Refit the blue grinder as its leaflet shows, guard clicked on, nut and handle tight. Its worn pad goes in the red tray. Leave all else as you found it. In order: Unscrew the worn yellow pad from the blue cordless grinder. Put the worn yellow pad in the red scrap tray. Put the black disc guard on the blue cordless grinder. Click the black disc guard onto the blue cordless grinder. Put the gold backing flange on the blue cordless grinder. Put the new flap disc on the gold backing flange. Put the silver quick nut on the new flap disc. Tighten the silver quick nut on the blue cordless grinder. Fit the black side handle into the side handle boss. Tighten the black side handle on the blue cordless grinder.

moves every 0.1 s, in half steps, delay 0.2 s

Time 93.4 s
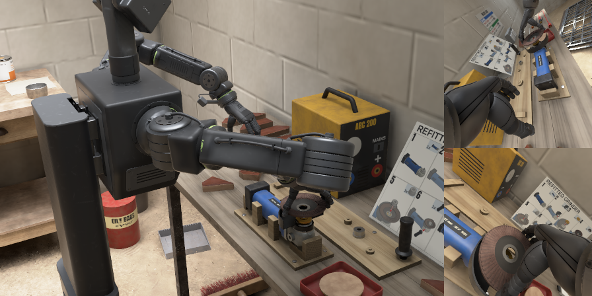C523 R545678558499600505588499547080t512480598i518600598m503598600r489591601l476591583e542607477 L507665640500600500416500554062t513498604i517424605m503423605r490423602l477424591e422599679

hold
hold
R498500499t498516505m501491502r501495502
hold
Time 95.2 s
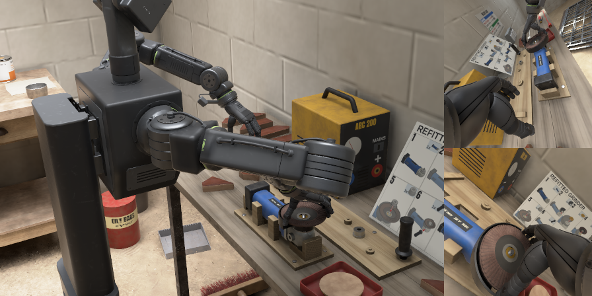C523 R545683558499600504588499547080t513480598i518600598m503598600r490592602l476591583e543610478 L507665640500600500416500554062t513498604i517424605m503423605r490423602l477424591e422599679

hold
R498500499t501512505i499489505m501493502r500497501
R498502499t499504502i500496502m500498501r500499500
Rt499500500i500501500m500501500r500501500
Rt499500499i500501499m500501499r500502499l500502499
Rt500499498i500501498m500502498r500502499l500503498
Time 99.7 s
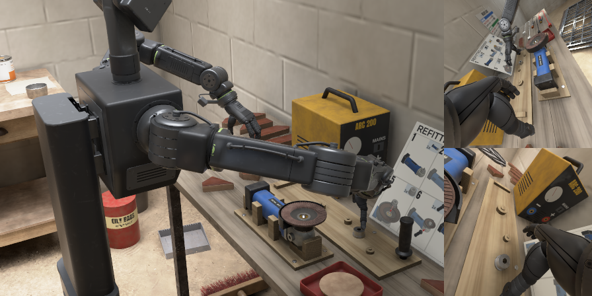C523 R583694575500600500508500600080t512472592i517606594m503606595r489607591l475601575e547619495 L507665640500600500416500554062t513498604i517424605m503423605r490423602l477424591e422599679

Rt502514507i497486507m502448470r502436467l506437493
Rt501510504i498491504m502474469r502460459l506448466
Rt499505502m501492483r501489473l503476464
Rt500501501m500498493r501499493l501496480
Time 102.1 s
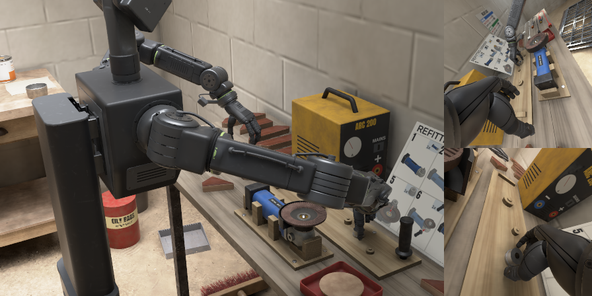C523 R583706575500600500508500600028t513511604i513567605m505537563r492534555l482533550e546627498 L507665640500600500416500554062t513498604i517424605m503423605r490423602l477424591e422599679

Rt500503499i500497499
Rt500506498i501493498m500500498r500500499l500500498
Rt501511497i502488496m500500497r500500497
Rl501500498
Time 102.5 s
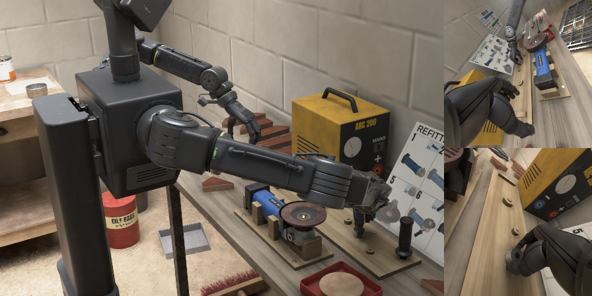C523 R583705575500600500508500600015t513520605i513558606m505537563r492534555l482533550e546627498 L507665640500600500416500554062t513498604i517424605m503423605r490423602l477424591e422599679

Rt501512497i501489497m500500497r500500498l501500498
Rt500507498i500494499m500500497r500500498l501500498
Rt500505499r500500498l500500498
Ri501497500m500500497r500500498l500500498
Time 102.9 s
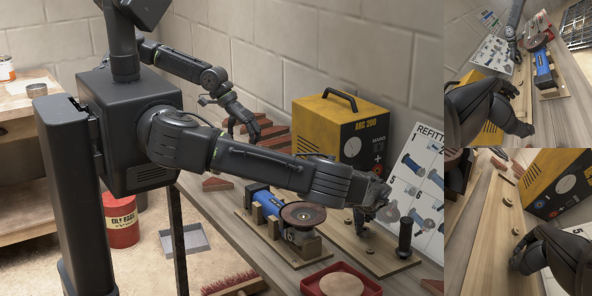C523 R583706575500600500508500600000t514531602i514546602m505537558r492534552l483533547e546627498 L507665640500600500416500554062t513498604i517424605m503423605r490423602l477424591e422599679

Rt500503499i501496499r500500498l500500498
Rt500503499m500500498r500500498
Rt499501500i499500500m500500498l500501498
R498496499t499498501i499503501m500501498r499501499l500501499
R498494499t499497502i499504502m500501499
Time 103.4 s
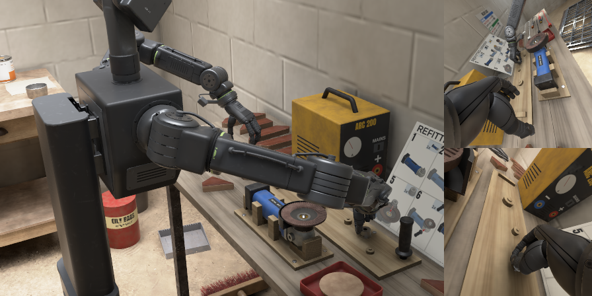C523 R583706575500600500508500600000t514533601i515543602m505537554r492533549l482533544e546627498 L507665640500600500416500554062t513498604i517424605m503423605r490423602l477424591e422599679

R498488499t499496502i499504502m500500501r500502500l500500501
R497480498t500494502i499507502m500499509r500500507l500499506
R497466498t500495501
R498464499e506474495
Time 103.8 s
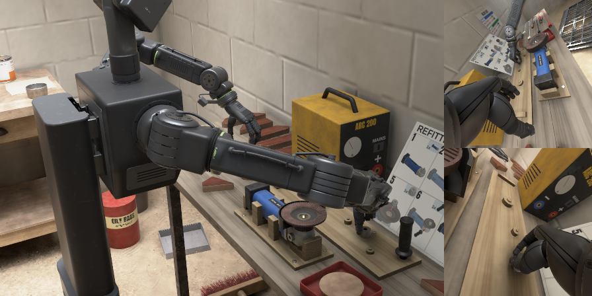C523 R583704576500600500508500600001t513529604i513549605m505537556r492535550l482533546e546626498 L508665640500600500416500554062t513498604i517424605m503423605r490423602l477424591e422599679

hold
hold
hold
hold
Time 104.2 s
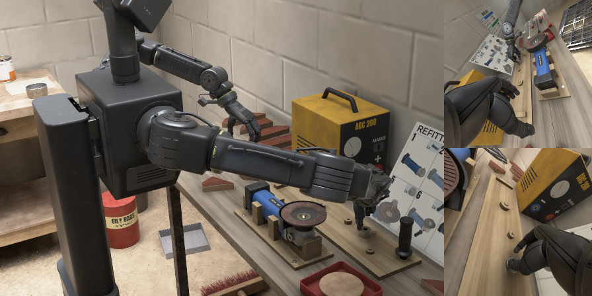C523 R583700575500600500508500600006t513526604i513553605m505537562r492534555l482533550e547623496 L507665640500600500416500554062t513498604i517424605m503423605r490423602l477424591e422599679

hold
R504494498t500494500i500506500
R508492499t500488500i500512500
R514490498500496500500t500487500i500513500
R517492497500494500500
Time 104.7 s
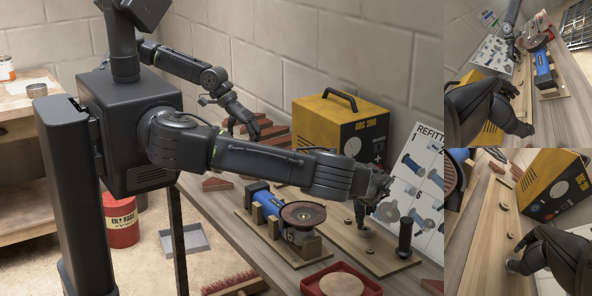C523 R583699576500600500508500600015t513520604i513559605m505537562r492534555l482533550e547622497 L507665640500600500416500554062t513498604i517424605m503423605r490423602l477424591e422599679

R517492497500494500500
R514494498
R510498500
R506500499
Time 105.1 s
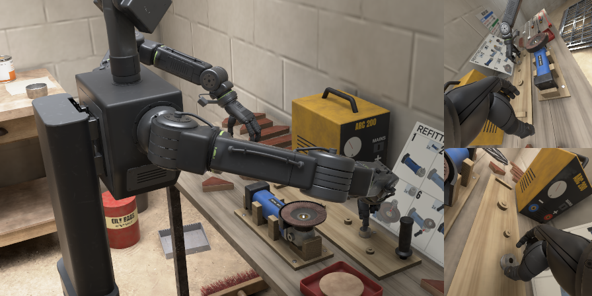C523 R586698575500600500505500600028t513512604i513567605m505537562r492534555l482533550e547624498 L508665640500600500416500554062t513498604i517424605m503423605r490423602l477424591e422599679

hold
hold
R498500499
hold
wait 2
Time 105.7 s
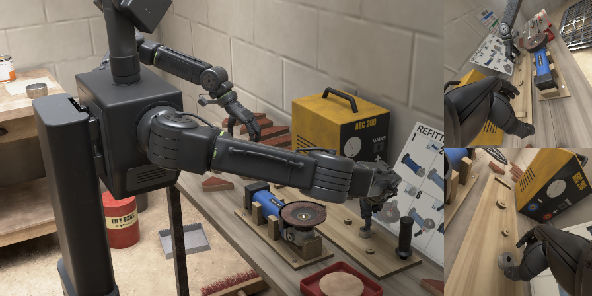C523 R587699575500600500504500600028t513511604i513567605m505537562r492534555l482533550e547624499 L507665640500600500416500554062t513498604i517424605m503423605r490423602l477424591e422599679

R497510498500504500500t500502500i500498500
R497522498500508500500t500507500i500494500m500500499
R498532496500508500500t500502500i500499500m500500501
R498534496500506500500t500507499i500494499m500500499
R498528499t500499500i500501500m500500501
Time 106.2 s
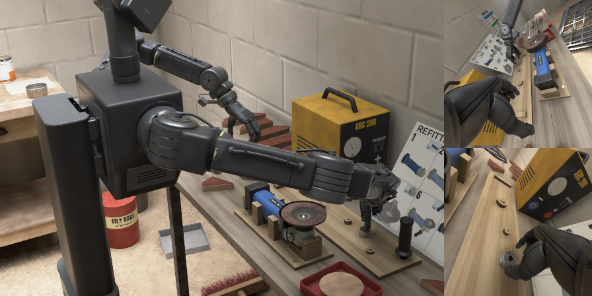C523 R587702575500600500507500600022t513515604i513563605m505537562r492534555l482533550e547625499 L507665640500600500416500554062t513498604i517424605m503423605r490423602l477424591e422599679

R497518498
hold
hold
hold
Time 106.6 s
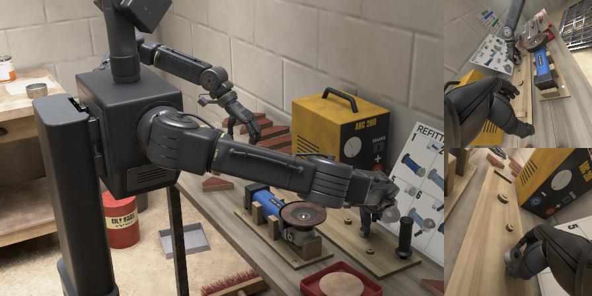C523 R587705575500600500509500600023t513515604i513564605m505537563r492534555l482533550e546628500 L508665640500600500416500554062t513498604i517424605m503423605r490423602l477424591e422599679

Rt500503500i500497500
Rt500508500i500492500
Rt500502500i500497500m500500499
Rt500506499i500494499m500500498r500500499
Rt501508498i501492498m500500497r500500498l501500498
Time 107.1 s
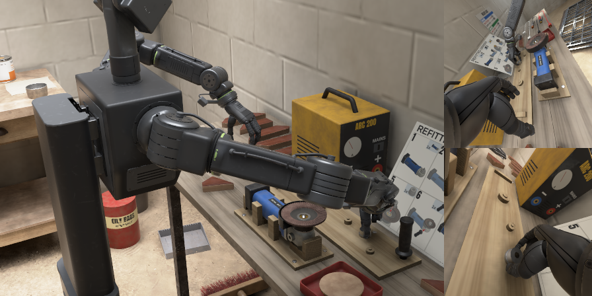C523 R587705575500600500509500600016t513519604i513560606m505537563r492534555l482533550e546628500 L507665640500600500416500554062t513498604i517424605m503423605r490423602l477424591e422599679

R498498499t500505499i500496499m500500497
Ri500496499m500500497r500500498l501500498
Rm500500497r500500498l500500498
Rt500505499r500500498
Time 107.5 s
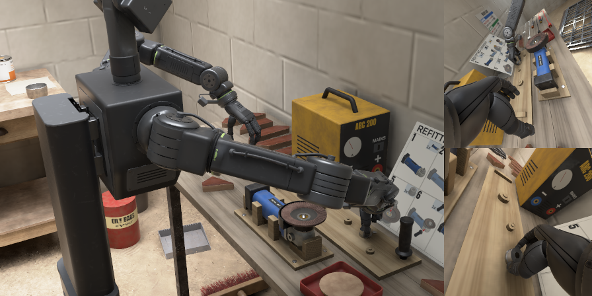C523 R587705575500600500509500600015t513520604i513559605m505537559r492534553l482533548e546628500 L508665640500600500416500554062t513498604i517424605m503423605r490423602l477424591e422599679

Rm500500498r500500498l500500498
hold
Ri501495499r500501499l500501499
Rm500500499r500501499
Rt500506499i501494499r500501499l500501499
Rr500501499
hold
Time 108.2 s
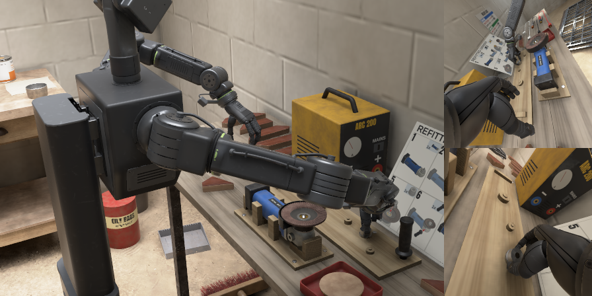C523 R587705575500600500509500600014t513520604i513558605m505537555r492535550l482534545e546628500 L508665640500600500416500554062t513498604i517424605m503423605r490423602l477424591e422599679

R497498500
Rm500501499
Rt500504500i500497500
R498498499t500502500m500500501
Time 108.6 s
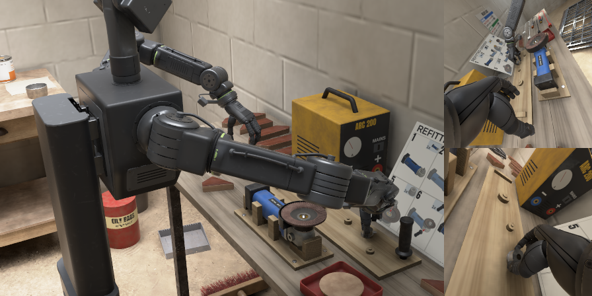C523 R587705575500600500509500600011t513523604i513556605m505537555r492536549l482534544e546628500 L507665640500600500416500554062t513498604i517424605m503423605r490423602l477424591e422599679

Rt501503500r500499501l500500501
Rt500504499i500497499
Rt500502500i500498500
Rt499500500i500501500m500500499r500501499l500500499
Rt500499500l500500499
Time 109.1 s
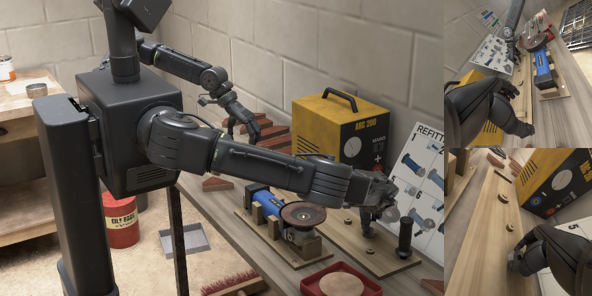C523 R587705575500600500509500600012t513522604i513557605m505537555r492535549l482534545e546628500 L507665640500600500416500554062t513498604i517424605m503423605r490423602l477424591e422599679

Rt500498500i500502500
Rt500497500i500502500
Rt500496500i500503500
Rt500491500i500509500m500500503r500499502l501499502
Rt500492500m500500505r500498503l501499503
Rm500500505r500499502
Rm500500504r500500502l500500503
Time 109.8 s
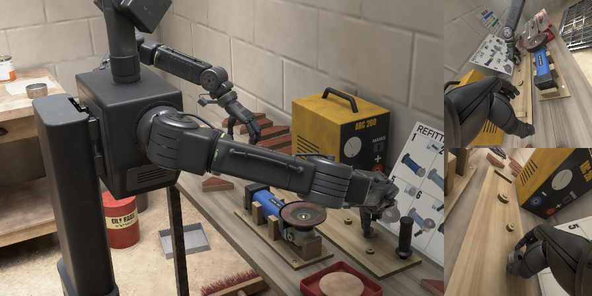C523 R587705575500600500509500600022t513515604i513564605m505537557r492535550l482534545e546628500 L507665640500600500416500554062t513498604i517424605m503423605r490423602l477424591e422599679

Rr500500502
Rt500499500m500500502
R498496499r500500502l500500501
R498494499
R498488499r500500502
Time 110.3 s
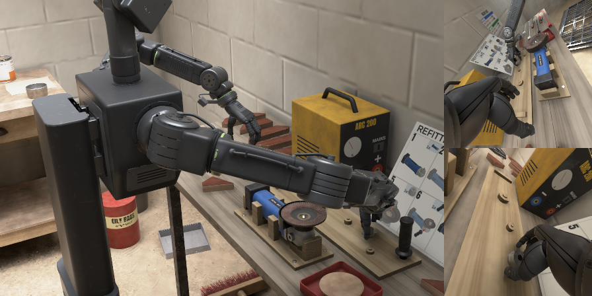C523 R587705575500600500509500600028t513511604i513567605m505537562r492534553l482533549e546628500 L507665640500600500416500554062t513498604i517424605m503423605r490423602l477424591e422599679

R498480499l500500501
R501472498500494500500
R503464500500480500500
R503464500500476500500
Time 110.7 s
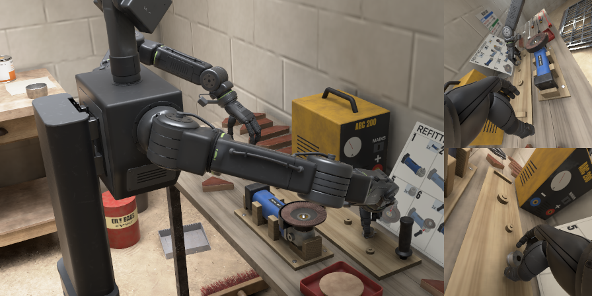C523 R587704576500600500509500600028t512511604i513567605m505537562r492534555l482533550e546627499 L507665640500600500416500554062t513498604i517424605m503423605r490423602l477424591e422599679

R503470500
R503480500
R501488498500496500500
hold
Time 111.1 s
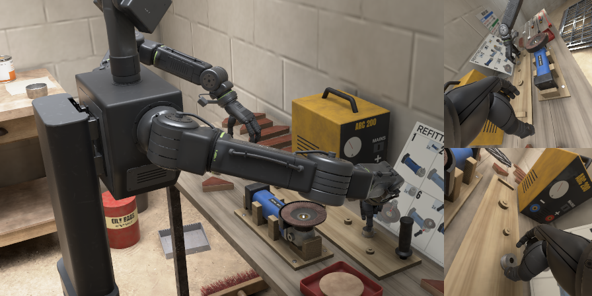C523 R588699576500600500498500600028t512511604i513567605m505537562r492534556l482533550e547626500 L508665640500600500416500554062t513498604i517424605m503423605r490423602l477424591e422599679

hold
hold
hold
Rt500499500i500502500
Rt500495501i501507501m499500510
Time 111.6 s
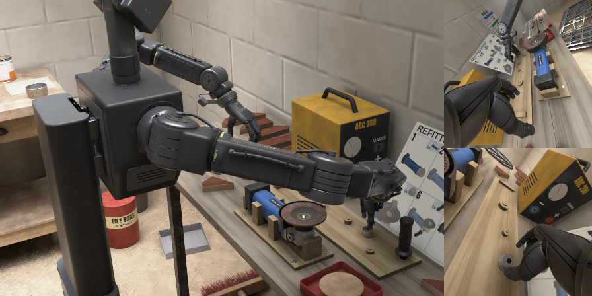C523 R588698576500600500497500600028t512511604i513567605m505537562r492534556l482533550e547626500 L507665640500600500416500554062t513498604i517424605m503423605r490423602l477424591e422599679

Rt500487501i504514501m499509528
Rt500482500i505515500m499533539
Rt500484498i505514498m501550530
Rm501539514
Ri502504499m501523501
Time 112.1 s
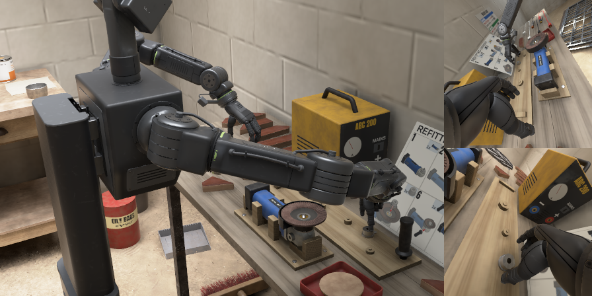C523 R588698576500600500497500600062t512495605i517583606m504556600r492534556l482533550e547626500 L507665640500600500416500554062t513498604i517424605m503423605r490423602l477424591e422599679

hold
hold
R500506497500506500500t500505501i500495501m500494500
R501514498500512500500t500511501i500489501m500488500e499498504
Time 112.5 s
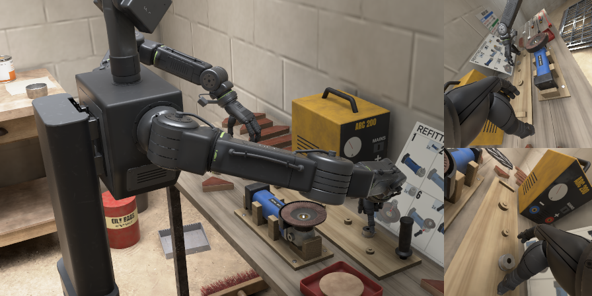C523 R588698576500600500497500600080t512489603i520589604m505588605r492534556l482533550e547626500 L507665640500600500416500554062t513498604i517424605m503423605r490423602l477424591e422599679

R501520498500516500500t500513501i500487500m500488500
R501522498501516498500t500513500i500489500m500488500
R500522497t500512500i500489500m500488500
R498522499t500504500i500497500m500497500
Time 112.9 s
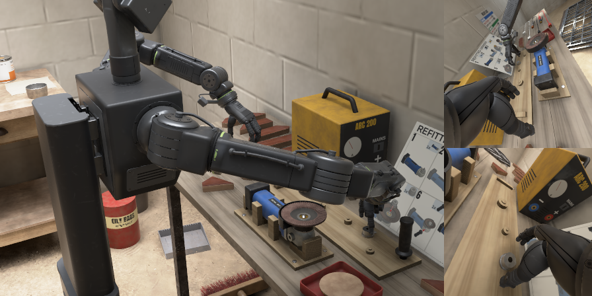C523 R589700576500600500503500600062t512501605i520576605m505577605r492534556l482533550e547626500 L507665640500600500416500554062t513498604i517424605m503423605r490423602l477424591e422599679

R498520499500502500500t501509500i500495500m500496500r500500498l501500498
R498518499t500503500r500499500l501500500
R498514499t500504500i500498500
Rt500499500i500499500r500500501
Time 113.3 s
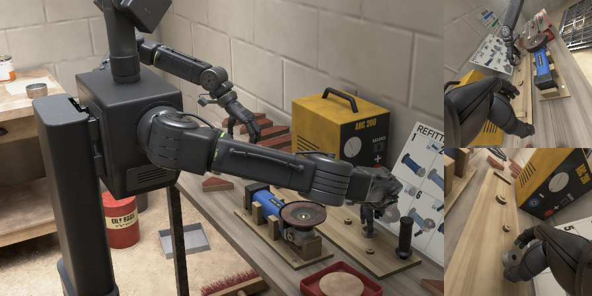C523 R589704575500600500507500600044t513512605i520568605m505569605r492534555l482533549e546628501 L507665640500600500416500554062t513498604i517424605m503423605r490423602l477424591e422599679

Rt500499500
hold
hold
Rt500505500i500494500m500494500
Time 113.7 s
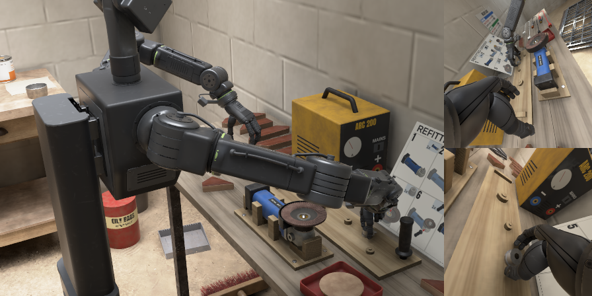C523 R589705576500600500507500600042t513512605i520567605m505567605r492534556l483533550e546629502 L507665640500600500416500554062t513498604i517424605m503423605r490423602l477424591e422599679

Rt500511500i500489500m500489500
Rt500512500i500488500m500488500
Rt500507500i500494500m500494500
Rt500500499i500499499m500499499
Rt500506498i500497499m500497498r500500499l500500499
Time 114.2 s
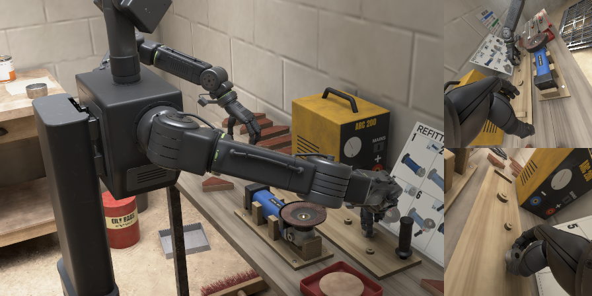C523 R589705576500600500507500600024t513520605i520556606m505557606r492534556l483533550e546629502 L507665640500600500416500554062t513498604i517424605m503423605r490423602l477424591e422599679

Rt501512496i499495498m500494497r500500497l500500498
Rt501515496i499494498m500493497
Rr500500497l500500498
Ri499494499m500492498l500500498
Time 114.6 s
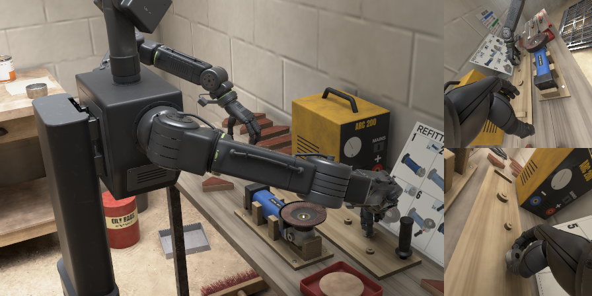C523 R589705575500600500507500600022t513522604i520555605m505557605r492534553l482533548e546629502 L508665640500600500416500554062t513498604i517424605m503423605r490423602l477424591e422599679

Rr500500498
Rr500500498l500500498
hold
Rm499492497r500500498l500501498
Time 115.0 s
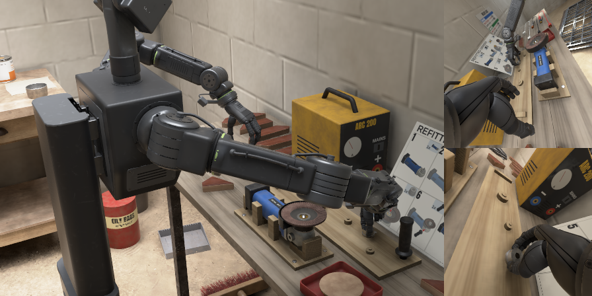C523 R589705576500600500507500600022t513522604i520555605m506557605r492534551l482533546e546629502 L507665640500600500416500554062t513498604i517424605m503423605r490423602l477424591e422599679

hold
R498496499
R498490499r499501499l500501498
R498482499
R497470498
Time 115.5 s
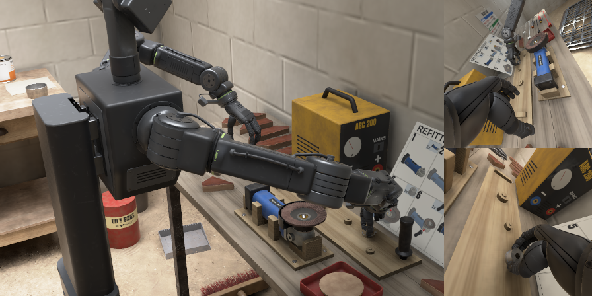C523 R589705576500600500507500600022t513522604i520555605m505557605r492534549l482534544e546628502 L508665640500600500416500554062t513498604i517424605m503423605r490423602l477424591e422599679

R497450498r500501499
R496428499
R498402499e511440481
R497382498
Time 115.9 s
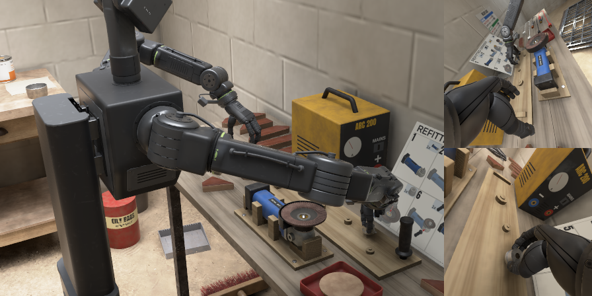C523 R589700575500600500507500600022t513522604i520555605m505557605r492535548l482535543e547624499 L508665640500600500416500554062t513498604i517424605m503423605r490423602l477424591e422599679

R488368496
R476370493500498500500
R465394487500486500500
R459424486500474500500
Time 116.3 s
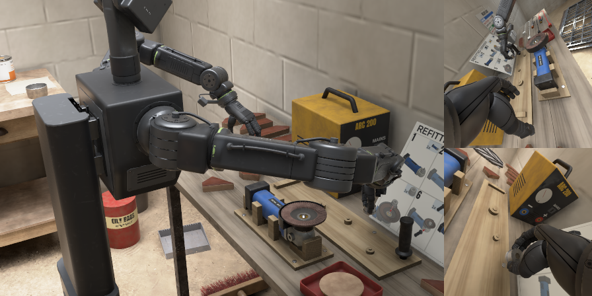C523 R588682575500600500507500600022t513522604i520555605m505557605r492535547l482535543e548613493 L508665640500600500416500554062t513498604i517424605m503423605r490423602l477424591e422599679

R455452483499462502500
R453470484499454502500e499494492
R449480482499450502500
R443488480502450501500
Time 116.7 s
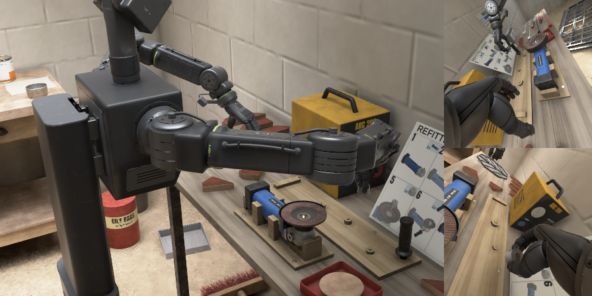C523 R582670573501600500493500600022t513522604i520555605m505557605r492535547l482535543e547609489 L507665640500600500416500554062t513498604i517424605m503423605r490423602l477424591e422599679

R439492479502450501500
R435496478500450503500
R435498478499450502500
R435500478499450502500
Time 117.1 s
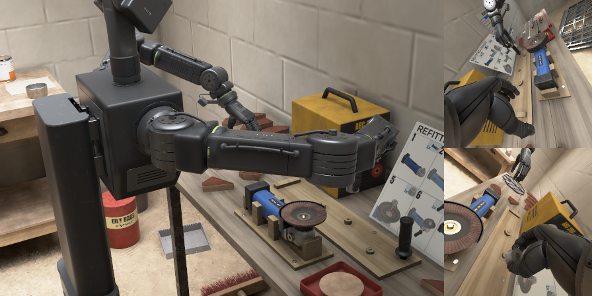C523 R573668570501600500467500594022t513522604i520555605m505557605r492535547l482535543e546610486 L508665640500600500416500554062t513498604i517424605m503423605r490423602l477424591e422599679

R435500478499450502500e497500493
R433500477500450500500e500496497
R433498477500450500500e500498500
R433500477499450502500
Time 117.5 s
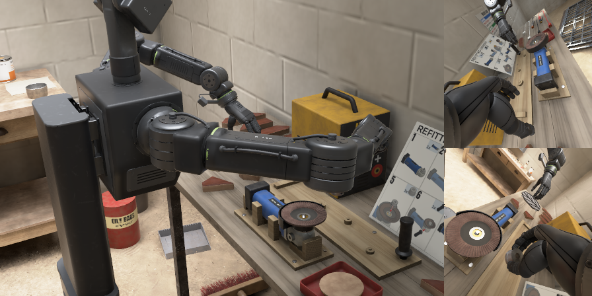C523 R563668567500600500442500582022t513522604i520555605m505557605r492535547l482535543e546610485 L508665640500600500416500554062t513498604i517424605m503423605r490423602l477424591e422599679

R433500477499450502500
R436500477499450502500
R439500479502452501500
R447502482502456501500
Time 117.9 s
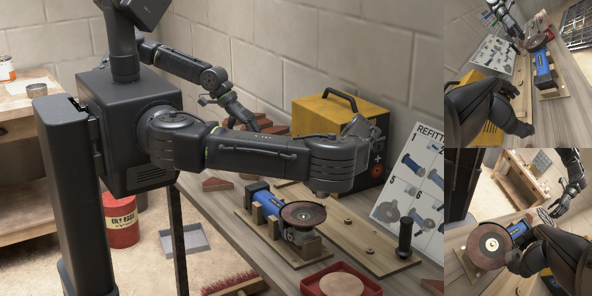C523 R553668563501600500423501563021t513522604i520555605m505557605r492535547l482535543e545610484 L507665640500600500416500554062t513498604i517424605m503423605r490423602l477424591e422599679

R460506487500464503500e505496513
R474510492499474502500e506494516
R486510495499482502500e505490513
R494506498500490500500e505488513
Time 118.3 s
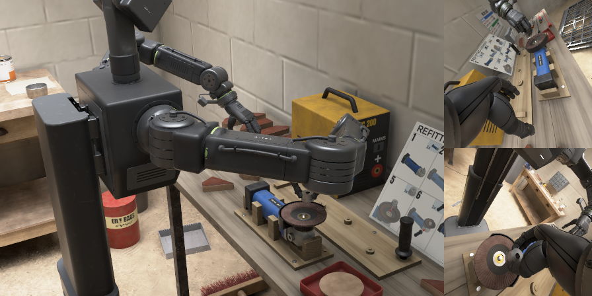C523 R545669561500600500410500544021t513522604i520555605m505557605r492535547l482535543e546610485 L507665640500600500416500554062t513498604i517424605m503423605r490423602l477424591e422599679

Re503492510
hold
hold
hold
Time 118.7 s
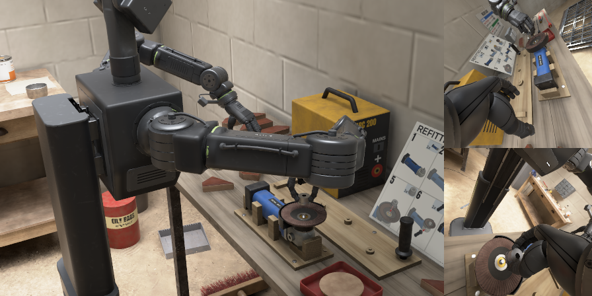C523 R544670561500600500408500538021t513522604i520555605m505557605r492535547l482535543e546609486 L508665640500600500416500554062t513498604i517424605m503423605r490423602l477424591e422599679

hold
R498512496502500501500
R496524495503500502500
R496532492
R497532493
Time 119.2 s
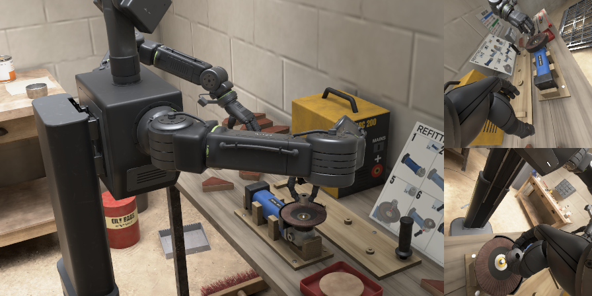C523 R544671561500600500408500538021t513522604i520555605m505557605r492535547l482535543e546609486 L507665640500600500416500554062t513498604i517424605m503423605r490423602l477424591e422599679

R496528495502500501500t500513497m500491496r500501499
R497520498
R498512499
hold
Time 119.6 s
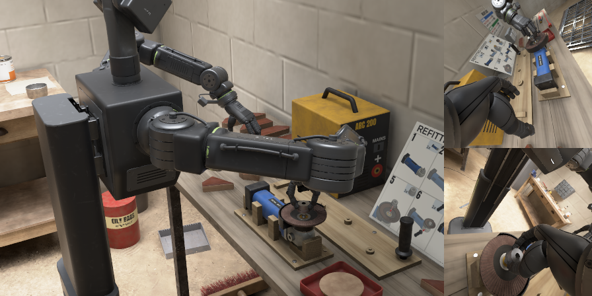C523 R544676560499600502408498538022t512521604i520554605m505557605r492536547l482535543e546612486 L508665640500600500416500554062t513498604i517424605m503423605r490423602l477424591e422599679

hold
hold
hold
hold
hold
